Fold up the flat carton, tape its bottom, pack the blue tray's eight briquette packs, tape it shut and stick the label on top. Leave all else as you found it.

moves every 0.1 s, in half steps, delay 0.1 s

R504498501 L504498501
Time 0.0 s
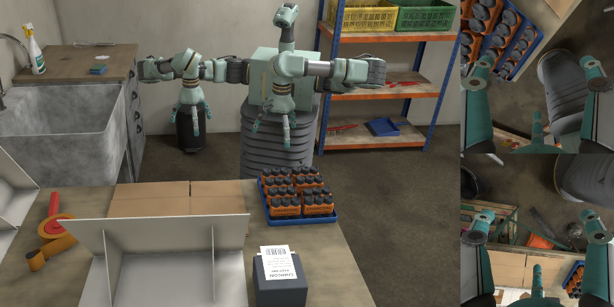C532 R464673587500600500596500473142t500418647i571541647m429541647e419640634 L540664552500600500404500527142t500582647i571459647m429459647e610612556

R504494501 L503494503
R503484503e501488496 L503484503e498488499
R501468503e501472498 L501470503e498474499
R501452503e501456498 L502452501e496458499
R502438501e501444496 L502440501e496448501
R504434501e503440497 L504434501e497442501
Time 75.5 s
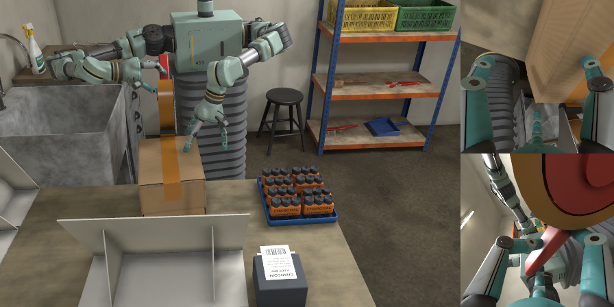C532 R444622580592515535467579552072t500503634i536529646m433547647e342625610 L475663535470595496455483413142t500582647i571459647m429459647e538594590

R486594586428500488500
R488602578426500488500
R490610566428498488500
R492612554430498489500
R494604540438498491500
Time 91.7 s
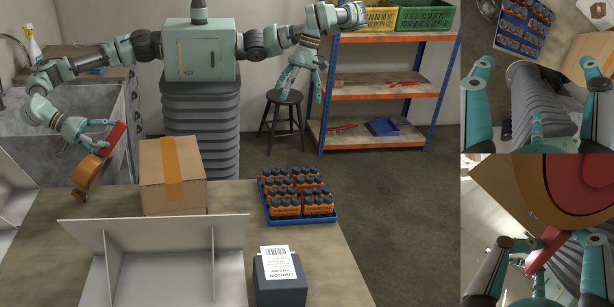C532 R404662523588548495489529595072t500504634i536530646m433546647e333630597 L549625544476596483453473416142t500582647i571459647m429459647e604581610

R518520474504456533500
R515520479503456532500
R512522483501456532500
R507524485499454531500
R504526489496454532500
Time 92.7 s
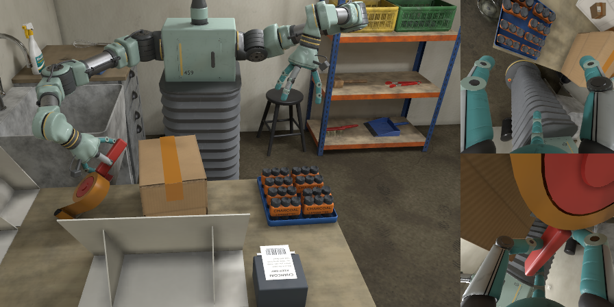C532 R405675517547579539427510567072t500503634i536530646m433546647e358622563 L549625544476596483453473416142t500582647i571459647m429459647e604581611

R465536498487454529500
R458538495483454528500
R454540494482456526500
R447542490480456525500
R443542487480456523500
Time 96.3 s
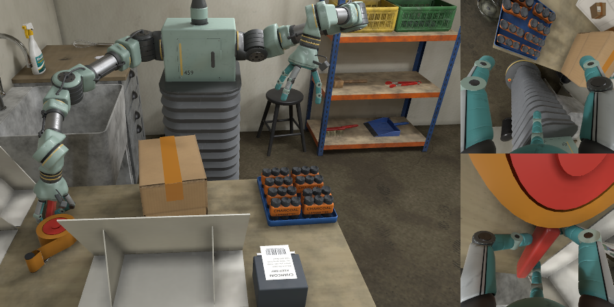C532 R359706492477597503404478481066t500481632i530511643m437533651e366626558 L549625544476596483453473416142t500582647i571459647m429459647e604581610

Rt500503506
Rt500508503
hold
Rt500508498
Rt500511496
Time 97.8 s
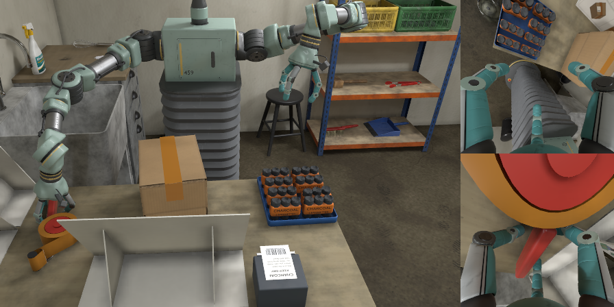C532 R360706492477597503404478481067t500468645i530517647m450529646e366626558 L549625544476596483453473416102t500563647i549472647m450471647e604581610

Rt500490501i505504500m501500500 Lt500492500i495503500m510506500
Rt500487501i507504500m506497500 Lt500492500i496503500m504502500
Rt500486501i506504500 Lt500491500i496502500m504502500
Rt500487502m505497500 Lt500491500
Rt500488502 Lt500498499i495503499m506503499
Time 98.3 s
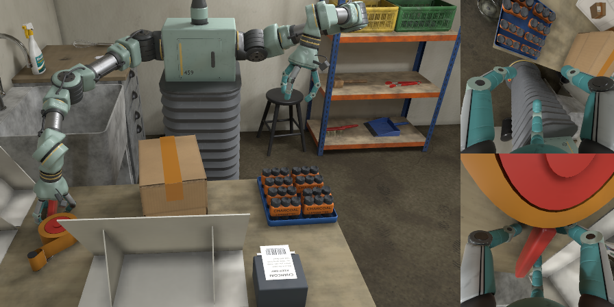C532 R360705492477597503404478481067t500462645i536521647m461523646e366626558 L549625544476596483453473416078t500550647i540477647m461477647e604581610

Rt500488502m501499500 Lt500488498i482511495m519511495
Lt500496500i496502500m504503500
R503504505t500489502 Lt500499501i505497501m495497501
R503498505t500489502 Lt500503501
R503482505
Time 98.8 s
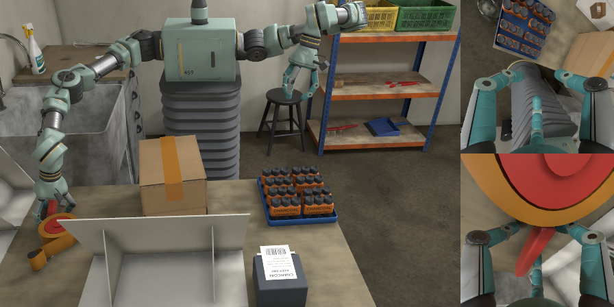C532 R359705492478597503404479481069t500458646i537521647m463522647e366626558 L549625544476596483453473416060t500541646i531482646m469482646e604581610

R501458504
R501424503500500500500t500495500
R503390503501502498500t500506499 L497498503497500501500
R518378510502506488500t500508499 L485508500494502506500
R540386519502514473500t500507499 L467524492490504513500
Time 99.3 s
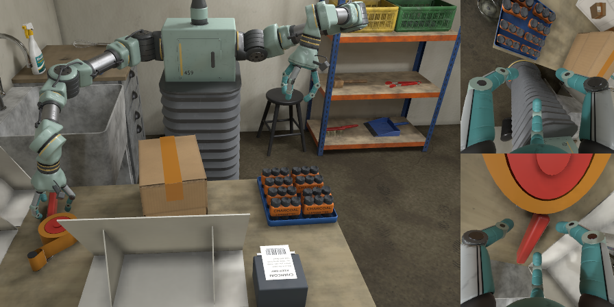C532 R360696492478597503404479481075t500449647i537521647m463522647e363619559 L549625544476596483453473416070t500543647i537479646m463479647e604581611

R563406526503520457500 L449542482485506521500
R581424529503526444500t500502500 L436554476479508527500
R589434532503530438500 L427560471476508530500
R594438535503532436500 L425562471475510534500
R596440536504532434500 L423562472475510534500
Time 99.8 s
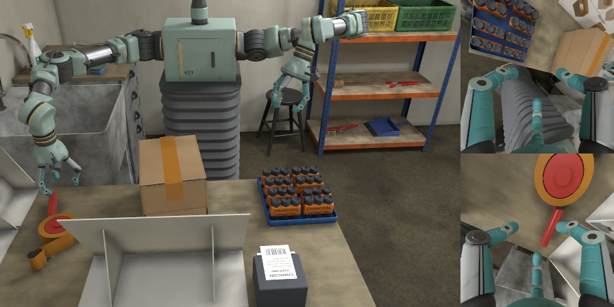C532 R373677497506600505400507494070t500457647i537522647m463522647e357611563 L539634540463589474454458422070t500543647i537478646m463478647e606588609

R595442538504532434500 L423564472475510534500
R596442536504532432500 L421564471473508533500e499544470
R596444536504532432500 L421564471473508533500e496544465
R598444537504532432500 L421564471473510533500e490544457
R598444537504534432500 L423564472475510534500e484546449
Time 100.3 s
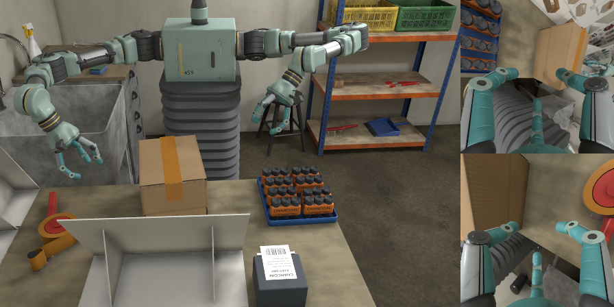C532 R394665503551586501415550516070t500457647i537522647m463522647e348616572 L522647533442573463462436434070t500543647i537478646m463478647e607598604

R598444537504534434500 L423566472475510534500
R598442537504534434500 L423566470473508533500
R589448536503530438500 L429560474475508532500
R577456530502524446500 L439550481479508527500
R554470523502518461500 L457534489486506519500
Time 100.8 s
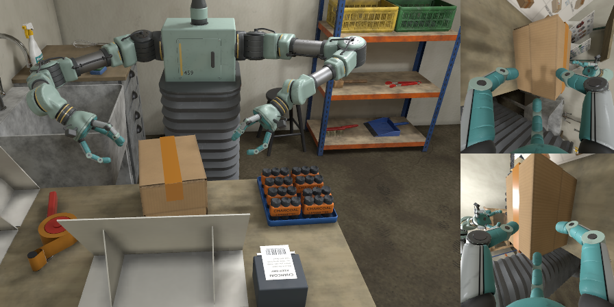C532 R415653510582556487451580534070t500457647i537522647m463522647e340626583 L506659526425550456474418449070t500543647i537478646m463478647e604608593

L474520496
R512490508 L490508499496500505500
hold
hold
hold
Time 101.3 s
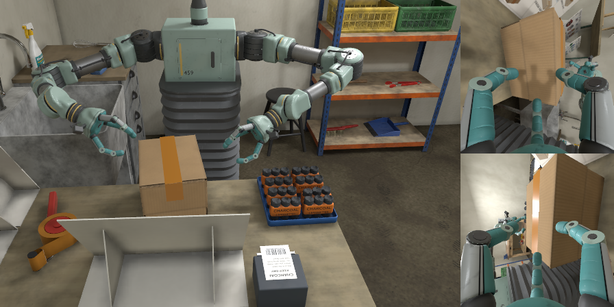C532 R421649512589541481468587538070t500457647i537522647m463522647e338630587 L501664524420541456480413454070t500543647i537478646m463478647e602616589

hold
hold
R502500501 L497498503
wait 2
L497498503
hold
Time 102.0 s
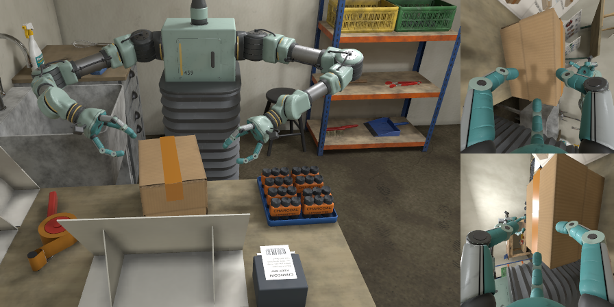C532 R422649512589541481468587538070t500457647i537522647m463522647e338631587 L500664524420541455481413454070t500543647i537478646m463478647e602617590

hold
hold
B503496502
B510486507
B519474514
R489504495 B524467518
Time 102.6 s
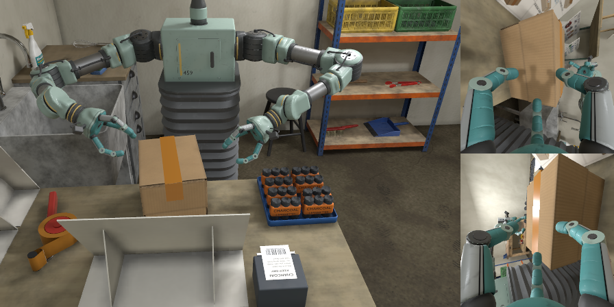C532 R422648510589542482467587537070t500457647i537522647m463522647e337631584 L500664523421540454482413455070t500543647i537478646m463478647e600617589

B523468517
B516478512
hold
L517492518497500501500
L519494519
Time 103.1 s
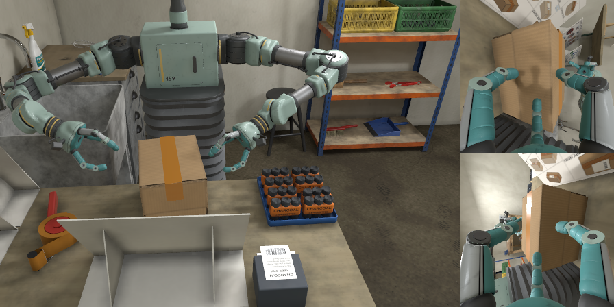C532 R413650497590541486467587537070t500457647i537522647m463522647e327630568 L491664513423542451482413453070t500543647i537478646m463478647e590617586

hold
hold
hold
hold
hold
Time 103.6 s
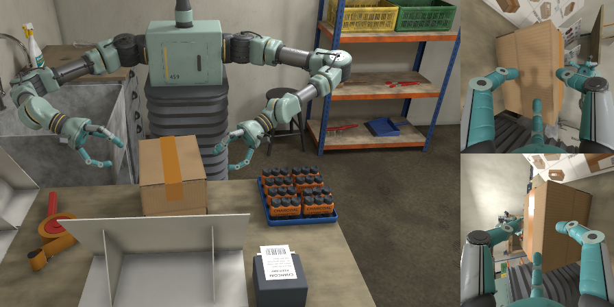C532 R415650498590541486466587536070t500457647i537522647m463522647e328631568 L493664514423541451483413454070t500543647i537478646m463478647e590617586

hold
hold
hold
hold
L496498501
